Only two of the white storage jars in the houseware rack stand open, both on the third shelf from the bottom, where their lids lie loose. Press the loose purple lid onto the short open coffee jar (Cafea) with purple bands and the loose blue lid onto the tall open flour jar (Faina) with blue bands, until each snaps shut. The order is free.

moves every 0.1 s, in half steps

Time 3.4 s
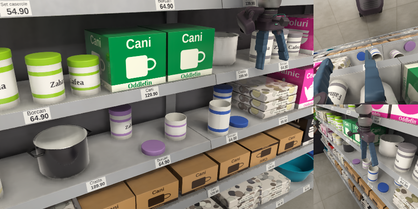C522 R604574516500600499410500456116e615461469

R499496498
R506498487505500503500
R517504469512502505500
R525516460519504506500
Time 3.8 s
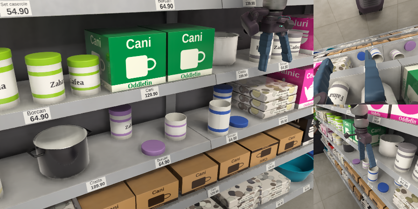C522 R606575512498600505410500457116e618458465

R525532467525506511500
R517550480528508514500
R509562495530510513500
R501572508532510513500
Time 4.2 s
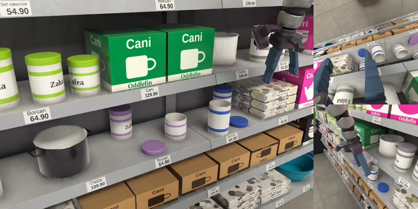C522 R609587509490596526407500462116e626460457

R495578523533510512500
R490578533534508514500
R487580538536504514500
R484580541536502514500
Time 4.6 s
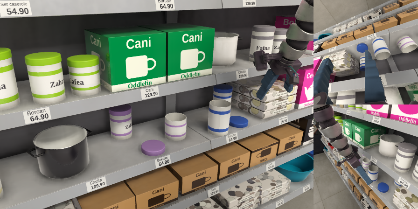C522 R607605516483586548406500466116e627477462

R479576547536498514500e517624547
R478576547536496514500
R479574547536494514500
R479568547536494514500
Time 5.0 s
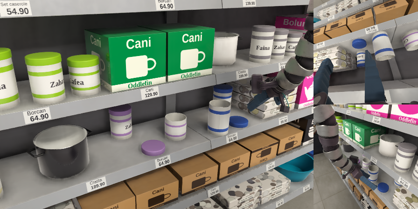C522 R602622527474570566407500463116e631503472

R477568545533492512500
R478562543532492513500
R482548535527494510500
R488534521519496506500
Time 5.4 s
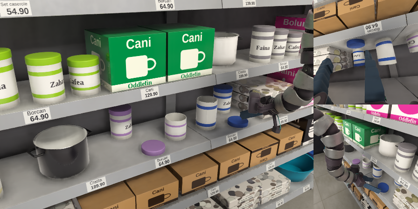C522 R598634536465554577409500458116e632530478

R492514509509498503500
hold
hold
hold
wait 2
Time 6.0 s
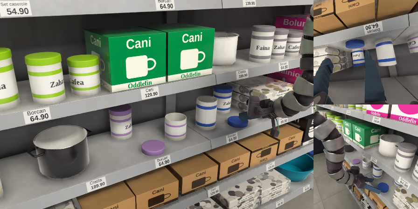C522 R598635537464552578409500458116e633535479

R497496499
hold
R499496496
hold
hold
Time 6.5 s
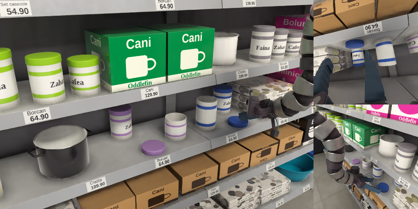C522 R597635536464552578409500458116e632535478

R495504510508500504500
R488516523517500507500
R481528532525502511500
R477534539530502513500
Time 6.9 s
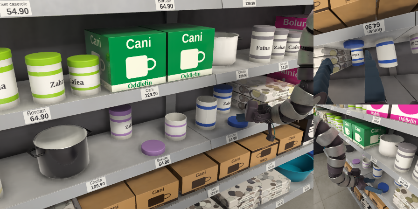C522 R595639541462542583409500458116e631547479

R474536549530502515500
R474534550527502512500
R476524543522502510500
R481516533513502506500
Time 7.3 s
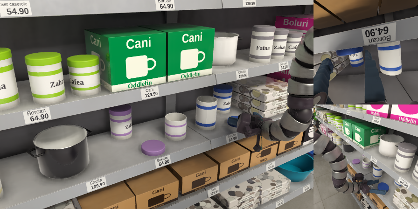C522 R590646553459521589409500458116e627571478

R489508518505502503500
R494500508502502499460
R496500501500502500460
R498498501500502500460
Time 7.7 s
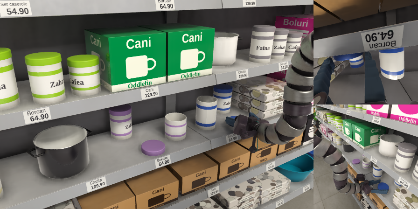C522 R588648556460519590409500459104e625575478

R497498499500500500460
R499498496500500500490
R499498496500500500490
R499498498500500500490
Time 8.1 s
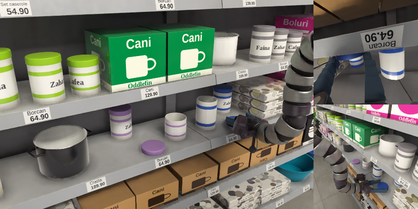C522 R588648556460519590409500460097e624575478

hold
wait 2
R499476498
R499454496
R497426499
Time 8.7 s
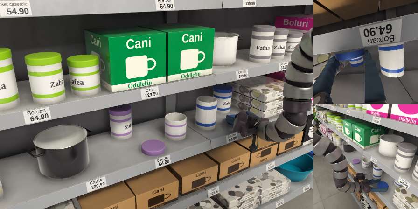C522 R588644555461520590408500460097e624570479

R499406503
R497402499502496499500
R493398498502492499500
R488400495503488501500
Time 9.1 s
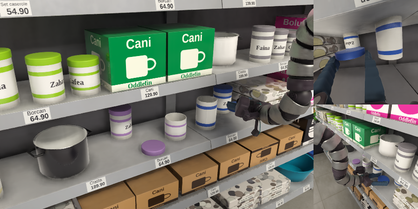C522 R587625555459520589409500458097e626551481

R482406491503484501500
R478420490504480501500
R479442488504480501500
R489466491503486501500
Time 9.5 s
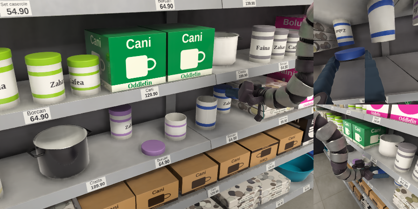C522 R583609553448519583415500447097e631536481

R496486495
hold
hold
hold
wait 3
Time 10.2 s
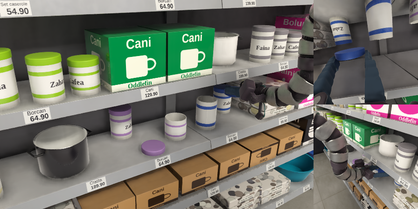C522 R583608553446518582416500445097e633535482

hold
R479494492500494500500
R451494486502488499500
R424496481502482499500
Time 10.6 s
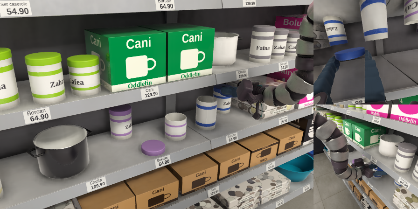C522 R576608551441518579420500440097e631535482

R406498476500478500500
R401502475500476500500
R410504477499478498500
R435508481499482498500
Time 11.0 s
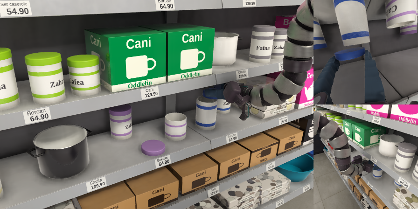C522 R556609547429518568431500428097e621537483

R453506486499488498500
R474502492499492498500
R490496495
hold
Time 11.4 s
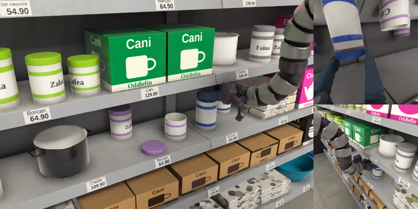C522 R551611545426519564434500425097e619538483

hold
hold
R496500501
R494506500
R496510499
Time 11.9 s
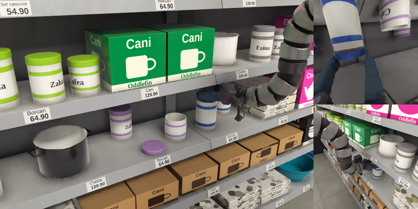C522 R551611546426519564434500424097e618539484

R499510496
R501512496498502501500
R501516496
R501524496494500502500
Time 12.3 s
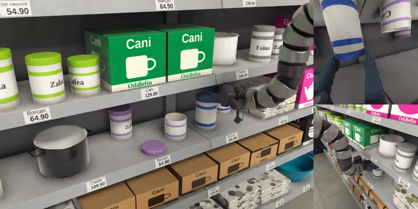C522 R550613546426518565434501425097e618541484

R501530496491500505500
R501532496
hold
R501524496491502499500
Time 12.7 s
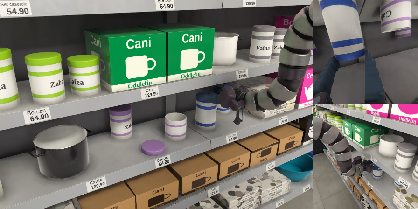C522 R551613546426516565434501425097e619544484

R501518496492500496519
R501512496
R499500496497500499500
hold
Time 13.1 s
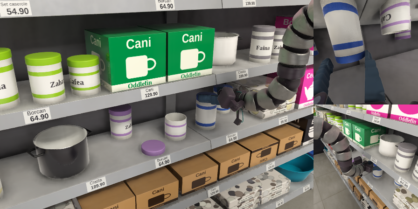C522 R551615546426519565434500425116e618543484

hold
hold
hold
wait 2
R515496480
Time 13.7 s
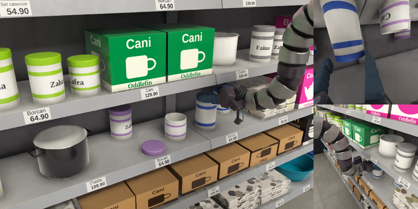C522 R551614546426519565434500425116e618542484

R533498460
R548500440499500498500
R549506429497500497500
R509516424494502496500
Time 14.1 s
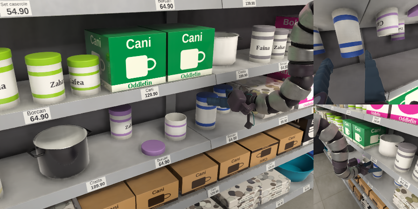C522 R560615534427521565433500426116e624540480

R463524424493502492500
R433532423490504489500
R426532427489504487500
R424532428490502489500
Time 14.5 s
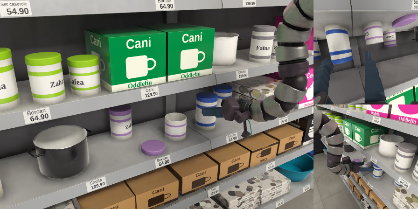C522 R549622518431531566431500428116e606539473

R423530431491500490500
R423530431491500490500
R421528431491496490500
R422526435493494492500e434506467
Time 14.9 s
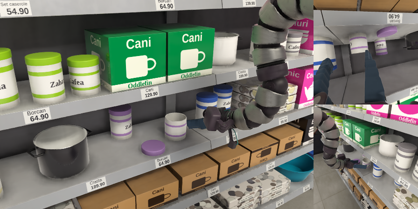C522 R533629504433541562432500427116e584539464

R422524435494494494500
R423526432494492494500
R424524434494490494500
R425524438494490496500
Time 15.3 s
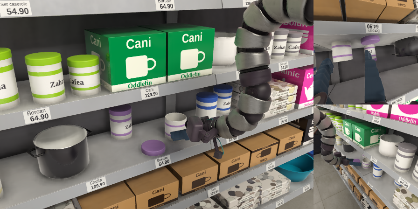C522 R516635490432546557436500423116e569540454

R428522439496490495500
R441518448496492495500
R459508465497494497500
R477502482
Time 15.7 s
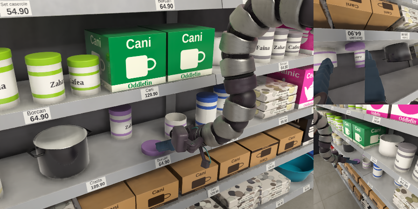C522 R503640479430550552441500420116e557542445

R494498494
hold
hold
hold
hold
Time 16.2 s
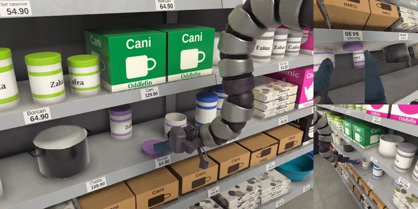C522 R501640479430550551441500419116e556542444

R504496501
hold
R504496501
hold
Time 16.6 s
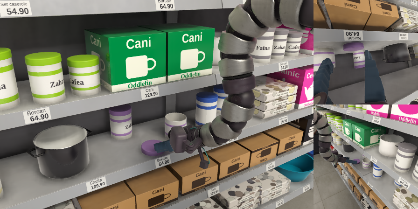C522 R502640479430550551441500419116e556542445

hold
R493502504504502507500
R485508513511504513500
R477514520514508518500
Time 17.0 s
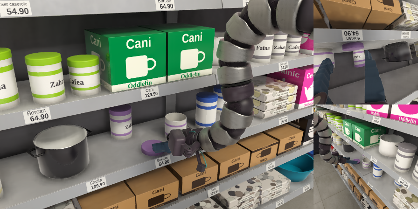C522 R500642481428543555439500420116e555547444

R472518524518510524500
R464518531521510525500
R462524533519508521500
R466516532514506517500
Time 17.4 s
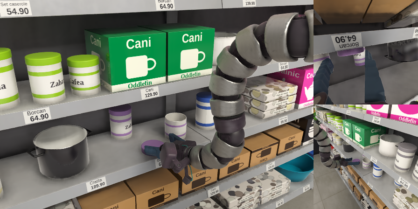C522 R491647488426524563435501424116e551568436

R473508526508504512500
R483502514
R494500506503500501460
R499498503500500500460
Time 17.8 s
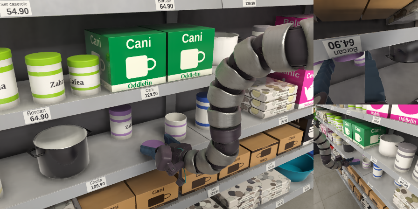C522 R488649491426519564435500424104e549575434

R499498503500500500460
R500496500500500500460
R502496499500500500490
R502496499500500500490
R502496499500500500490
hold
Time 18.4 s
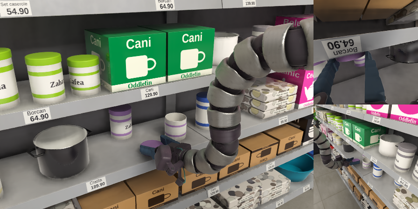C522 R488649492426519564435500424097e549575434

hold
hold
R504478499
R505456496
R506430498501502502500
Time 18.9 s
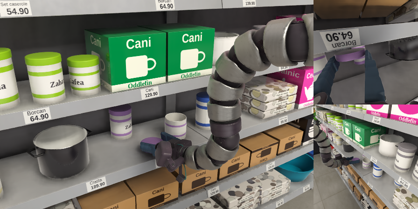C522 R488643491426520564435500424097e549570435

R509412501503506501500
R513406508503510501500
R516410511501514502500
R518428517501518502500
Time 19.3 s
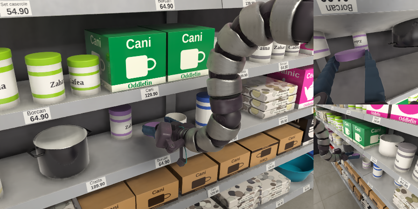C522 R491625493431520570429500430097e547553436

R518450515503518501500
R512470511503512501500
hold
hold
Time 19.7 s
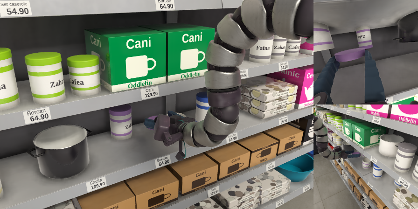C522 R493621495437519575424500435097e545547433

hold
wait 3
R501494497
hold
hold
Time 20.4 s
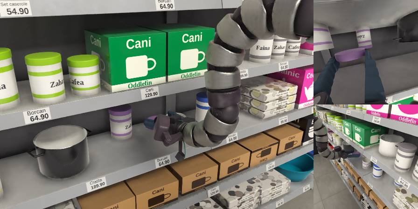C522 R492621494436519575424500435097e545547433

hold
R511496515500502500500
R521496533500506500500
R534494552500508500500
R545492565500510500500
